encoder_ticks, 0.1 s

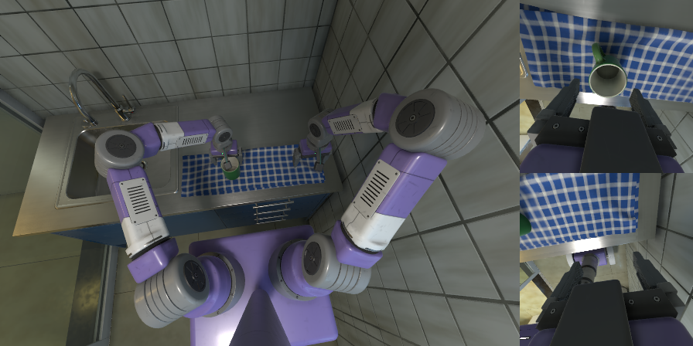R joints 17 27 8 123 -44 35 28, 383 -244 223, 0 0 -100, 0 -100 0, 94. L joints 19 68 41 97 -77 59 60, 476 58 134, 1 -1 -100, -8 -100 0, 94. Torso joints 398. Camera 29 -9 974, 40 -6 -91, -15 -99 0
2242,2355,2142,3443,1553,2450,2362,94,2260,2819,2510,3149,1171,2721,2726,94,398

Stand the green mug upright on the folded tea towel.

2241,2355,2141,3444,1552,2449,2363,94,2298,2734,2534,3233,1205,2724,2723,94,398
